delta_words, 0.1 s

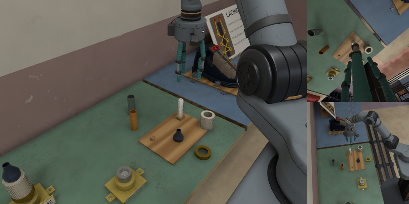R 114 400 726, 0 100 -1, 72 0 69, 70. Camera 620, -1 58 81, 100 2 0

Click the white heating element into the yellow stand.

R left 12 down 48 away 3 tipaway 1 cw 1
